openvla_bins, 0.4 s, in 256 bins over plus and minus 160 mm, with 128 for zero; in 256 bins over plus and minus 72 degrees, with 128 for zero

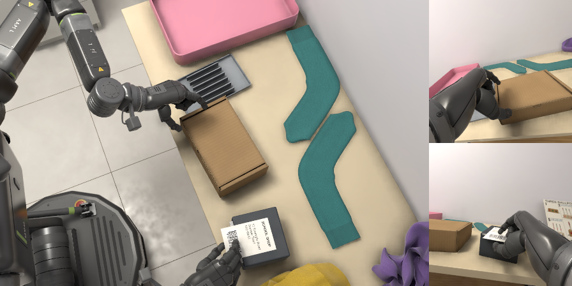R 32 237 1113, 41 -50 77, 74 -31 -60, 12, tips 15 27 124, 15 66 125, 6 44 75, -10 40 66, -22 40 59. L -59 -66 1189, 50 48 73, -76 64 9, 46, tips 15 -5 124, 15 -88 126, 7 -43 75, -10 -40 66, -21 -39 59. Base. Camera 1206, 0 -35 -94

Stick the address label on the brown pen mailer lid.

128 128 128 128 128 128 6 128 132 128 129 123 128 128 128 128 128 128 128 128 128 128 128 128 128 128 128 128 120 128 128 128 128 128 128 128 128 128 128 128 128 128 128 128 128 128 128
